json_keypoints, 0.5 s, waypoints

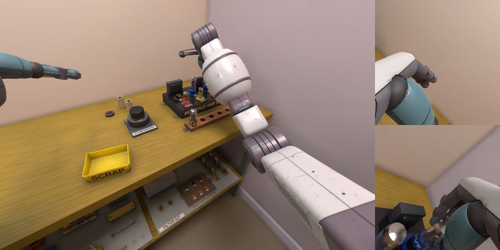R 1007 -318 132, 13 -28 -95, 93 -29 21, 18, tips 20 38 152, 33 77 154, 8 76 153. L 689 211 298, 85 -40 -34, -44 -90 -5, 119, tips 21 13 152, 30 -130 154, 6 -130 154. Base. Head -14 38. Camera 262 -21 416, 77 -20 -61, -25 -97 0
{"right": {"points": [991.3, -284.2, 246.2, 988.6, -312.4, 128.0, 1024.5, -323.6, 136.1], "thumb": [20.3, 37.8, 152.3], "index": [33.5, 77.2, 154.1], "middle": [8.3, 76.1, 153.5]}, "left": {"points": [586.6, 258.2, 339.2, 658.7, 148.2, 295.2, 719.3, 273.1, 301.6], "thumb": [21.3, 13.5, 151.9], "index": [29.9, -129.6, 153.6], "middle": [5.8, -130.1, 154.5]}, "base": [0.0, 0.0, 0.000], "head": [-0.252, 0.660]}

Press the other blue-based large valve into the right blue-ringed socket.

{"right": {"points": [992.1, -285.3, 224.7, 995.7, -315.5, 108.0, 1017.9, -322.4, 112.9], "thumb": [25.0, 67.1, 141.6], "index": [30.8, 61.2, 148.4], "middle": [7.9, 64.3, 148.8]}, "left": {"points": [587.7, 257.9, 338.7, 659.8, 147.9, 294.6, 720.3, 272.8, 300.9]}, "base": [0.0, -0.3, 0.000]}
